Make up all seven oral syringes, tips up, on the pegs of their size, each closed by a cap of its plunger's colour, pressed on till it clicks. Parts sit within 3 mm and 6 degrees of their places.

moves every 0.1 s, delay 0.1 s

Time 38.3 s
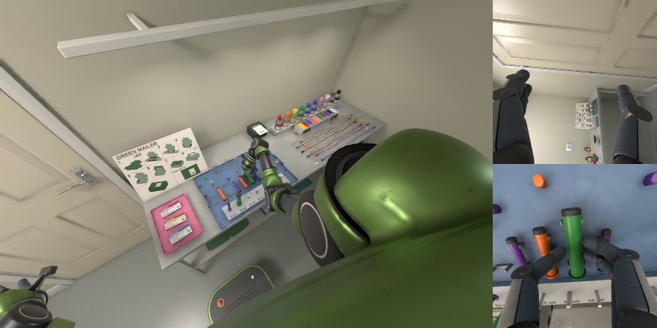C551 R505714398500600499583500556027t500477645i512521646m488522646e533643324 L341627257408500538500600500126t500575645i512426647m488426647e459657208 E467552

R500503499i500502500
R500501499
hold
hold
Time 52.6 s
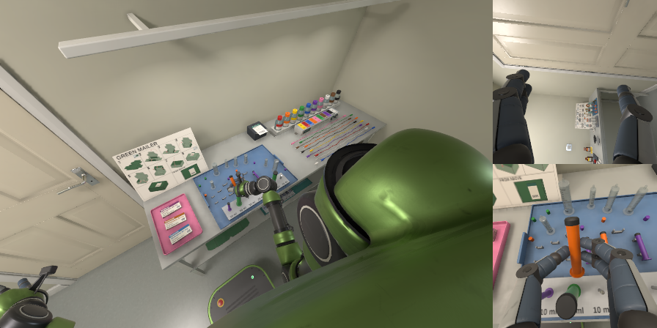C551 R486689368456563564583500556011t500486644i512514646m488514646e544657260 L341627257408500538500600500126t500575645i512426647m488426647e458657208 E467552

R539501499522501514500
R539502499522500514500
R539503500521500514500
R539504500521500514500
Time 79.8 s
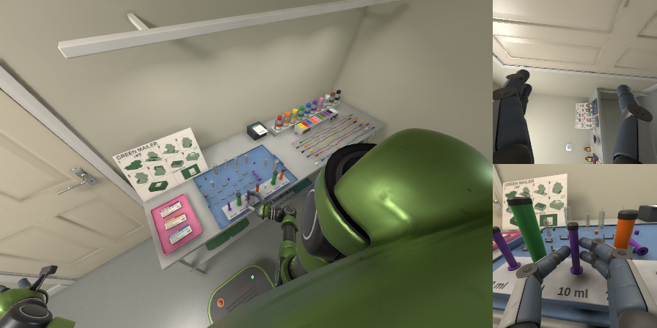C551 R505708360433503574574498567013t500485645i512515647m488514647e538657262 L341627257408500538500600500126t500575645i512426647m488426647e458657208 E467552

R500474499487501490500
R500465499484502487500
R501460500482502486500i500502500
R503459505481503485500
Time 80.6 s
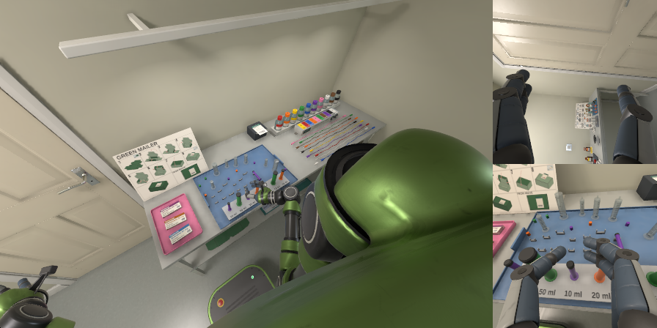C551 R506689365444548567577501564025t500478645i512521647m488521647e537655252 L341627257408500538500600500126t500575645i512426647m488426647e458657209 E467552

R512489538480502485500
R512492539481503485500
R512495539481503485500
R512498539480502485500
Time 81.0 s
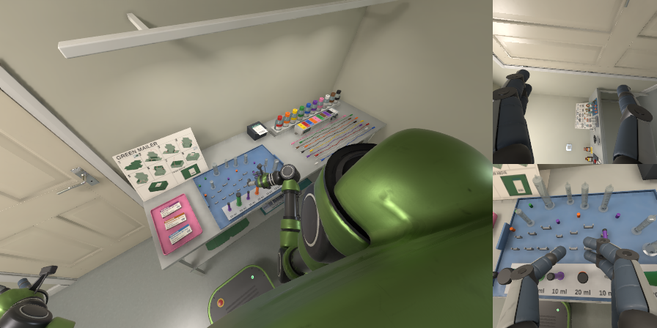C551 R510686377456571555579502562025t500478645i512521647m488521647e540658269 L341627257408500538500600500126t500575645i512426647m488426647e458657208 E467552

R511501539480502485500
R511505538480502485500
R511510536480502485500
R510516533481502485500
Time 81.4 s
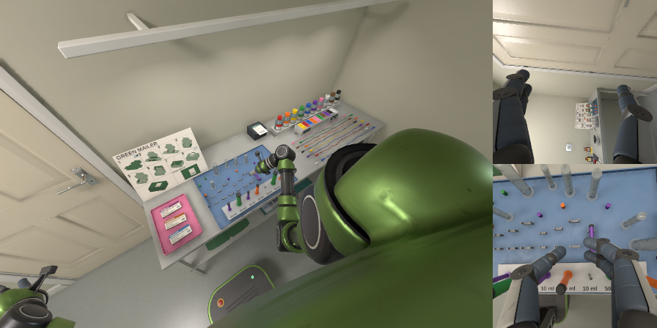C551 R514688389470588537580502559025t500478645i512521647m488521647e542656292 L341627257408500539500600500126t500575645i512426647m488426647e458657208 E467552

R508522529481502485500
R506527524481502485500
R504531518481502485500
R503534512483502486500
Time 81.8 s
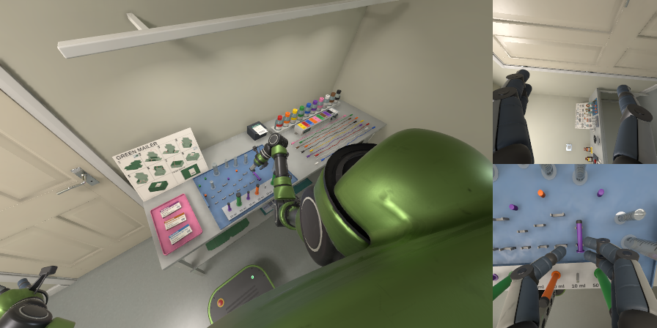C551 R517696399487598516582502557025t500478645i512521647m488521647e540650311 L341627257408500539500600500126t500575645i512426647m488426647e459657208 E467552

R501535507485502488500
R501528503490501492500
R500519500
R500510499
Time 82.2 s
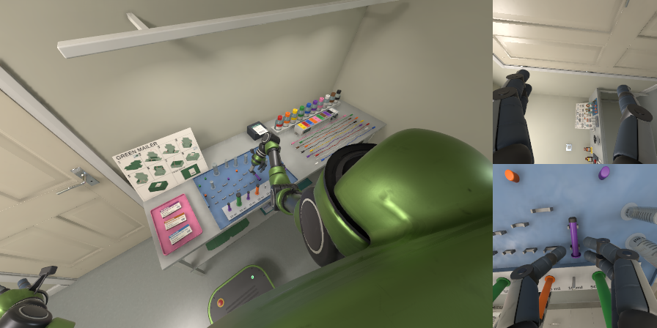C551 R518707401499600500583500556025t500478645i512521647m488521647e538643324 L341627257408500538500600500126t500575645i512426647m488426647e459657208 E467552

R500505499
hold
hold
hold
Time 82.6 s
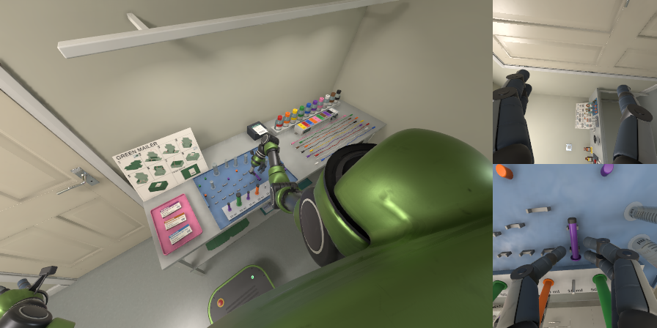C551 R518709401500600500583500556025t500478645i512521647m488521647e538642325 L341627257408500538500600500126t500575645i512426647m488426647e459657208 E467552

R500502499t500503501i500497500m500497500
R499504499t500508498i500493498m500493498
R499509499t500502500i500498500m500498500
R499513500t500511496i500491497m500491497
R500516499t500498501i500502501m500502501
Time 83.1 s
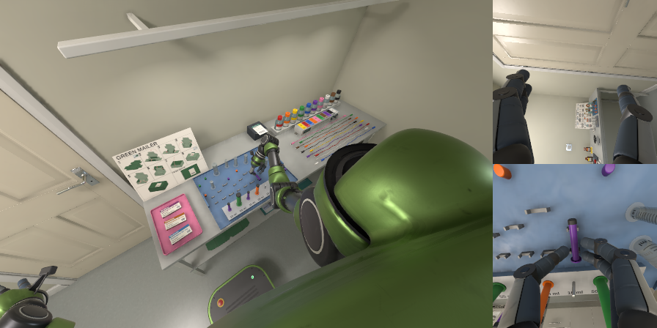C551 R518710401500600500583500556016t500483644i512517646m488517646e538642326 L341627257408500538500600500126t500575645i512426647m488426647e459657208 E467552

R500516499i500502501m500502501
R500512499t500494502
R500508499501500500500
hold
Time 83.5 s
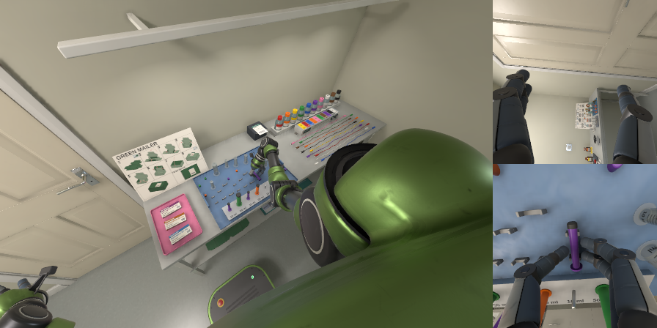C551 R518716401500600500583500556018t500482645i512517646m488517646e537641327 L341627257408500538500600500126t500575645i512426647m488426647e459657208 E467552

hold
hold
hold
Rt500504500i500495500m500495500
hold
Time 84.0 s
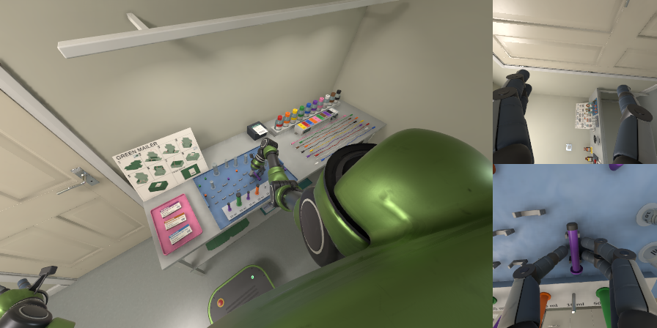C551 R518717401500600500583500556019t500481645i512518647m488518646e537641327 L341627257408500538500600500126t500575645i512426647m488426647e459657208 E467552

Rt500504500i500495500m500495500
Rt500504500i500495500m500495500
Rt500504500i500495500m500495500
Rt500501500i500499500m500499500
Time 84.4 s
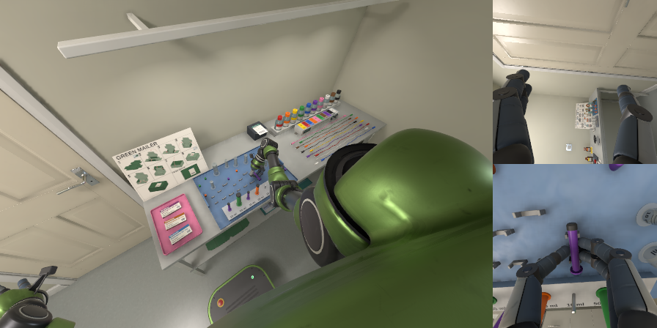C551 R518717401500600500583500556011t500485645i512513647m488513647e537641327 L341627257408500538500600500126t500575645i512426647m488426647e459657208 E467552

Rt500507497i500494497m500495497
Rt500514494i500489495m500489495
Rt500518491i500485493m500485493
Rm500486494
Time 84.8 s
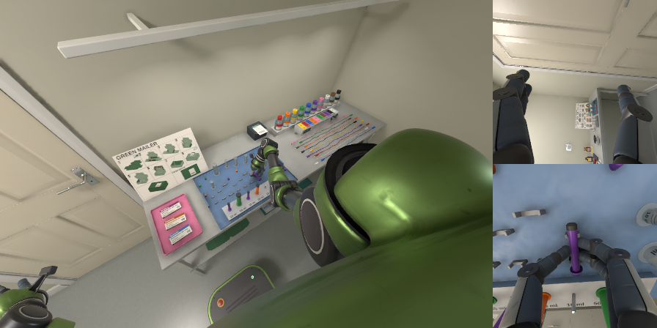C551 R518717401500600500583500556008t500486645i512512647m488511646e537641327 L341627257408500538500600500126t500575645i512426647m488426647e459657208 E467552

R501497499501500501500t500517492m500485494
R501492499504500502500i500485493
R501485499508500505500
R501478497512500508500
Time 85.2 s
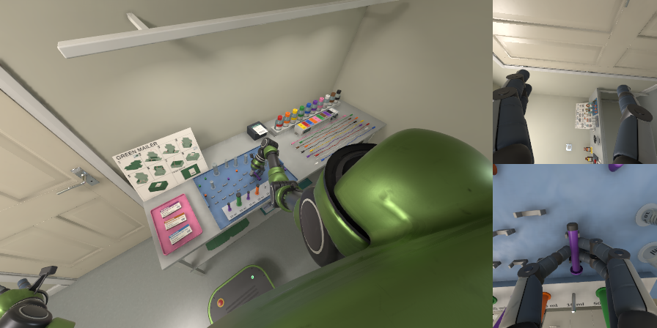C551 R518716401499600502583500556007t500488644i512512647m488511646e538641326 L341627257408500538500600500126t500575645i512426647m488426647e459657208 E467552

R502473496516500511500
R502470495518500512500
R502469495520500513500
R502469494521500514500
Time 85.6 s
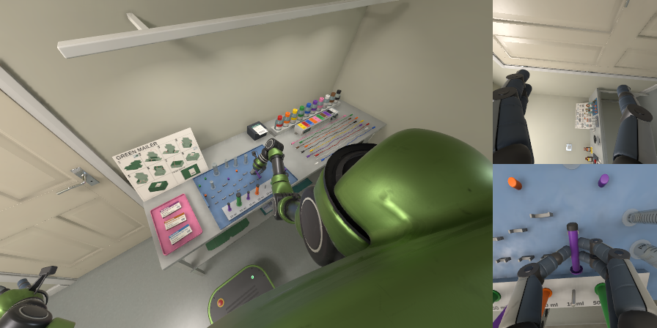C551 R518708401489598517583500556007t500488644i512511646m488511646e540648315 L341627257408500538500600500126t500575645i512426647m488426647e459657208 E467552

R503470493521500514500
R504471492521500514500
R505472491521500514500
R506473489521500514500
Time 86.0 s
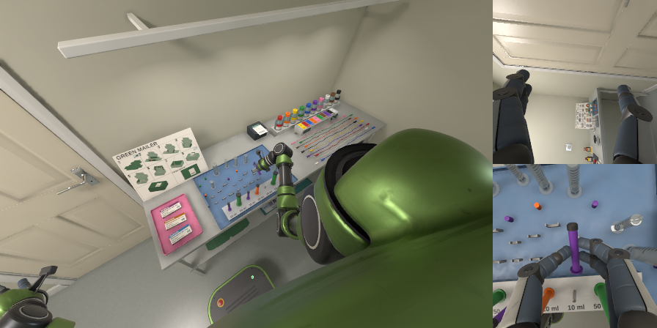C551 R518698400474588540583500555007t500488644i512511646m488511646e542653301 L341627257408500538500600500126t500575645i512426647m488426647e459657208 E467552

R507474486521500514500
R508476484521500514500
R510479480521500514500
R512484477521500514500
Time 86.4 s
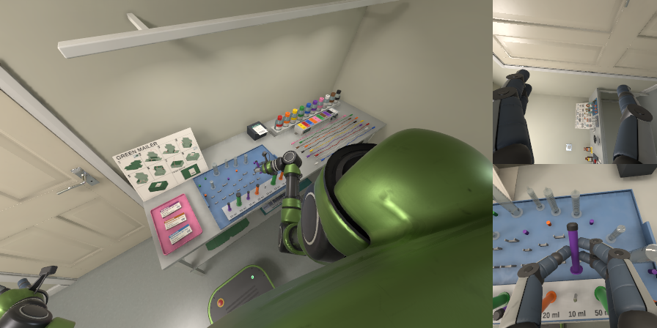C551 R520689397461571559583500555007t500488644i512511646m488511646e543657289 L341627257408500538500600500126t500575645i512426647m488426647e458657208 E467552

R513490475521500514500
R514496473521500514500
R514501472521500514500
R515505472521500514500
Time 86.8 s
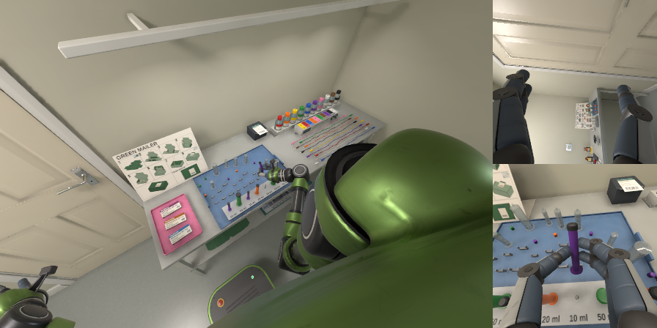C551 R524685390452548573583500555007t500488644i512511646m488511646e541658276 L341627257408500538500600500126t500575645i512426647m488426647e458657208 E467552

R514509473521500514500
R513513475521500514500
R511519479520500514500
R508524485518500512500
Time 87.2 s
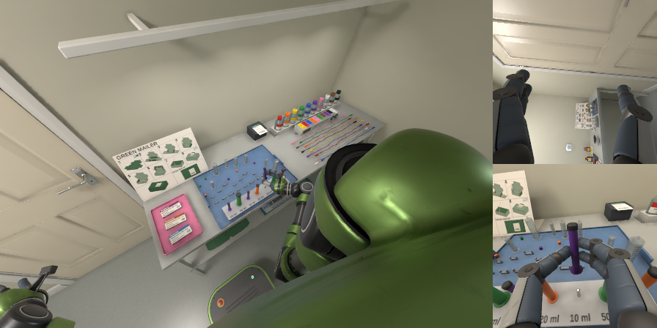C551 R528687381446521581583500556007t500488644i512511646m488511646e539658269 L341627257408500538500600500126t500575645i512426647m488426647e458657208 E467552

R506524490514500509500
R503518495
R502511498
R500506499
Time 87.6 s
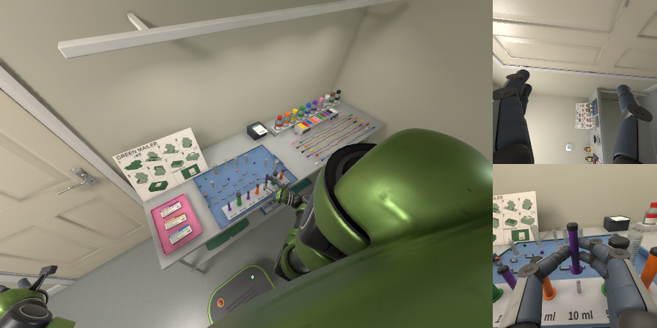C551 R531694377445501583583500555007t500488644i512511646m488511646e540658271 L341627257408500539500600500126t500575645i512426647m488426647e458657208 E467552

hold
R500501499
hold
hold
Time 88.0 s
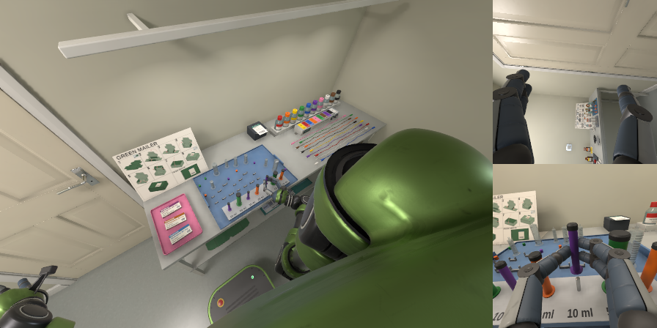C551 R531696377444500583583500556007t500488644i512511646m488511646e540658272 L341627257408500538500600500126t500575645i512426647m488426647e458657208 E467552

hold
R500500499
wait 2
R501503499499500499500
R501506499
R501509499499500499500
R501511499
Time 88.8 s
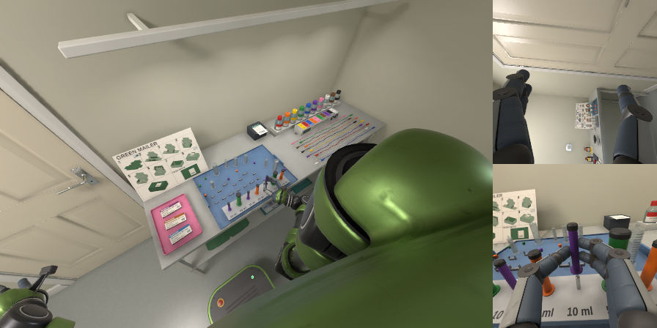C551 R531697377444501583583500556007t500488644i512511646m488511646e540658272 L341627257408500538500600500126t500575645i512426647m488426647e458657208 E467552

R501512499
R500514500
R500517499
R500520499
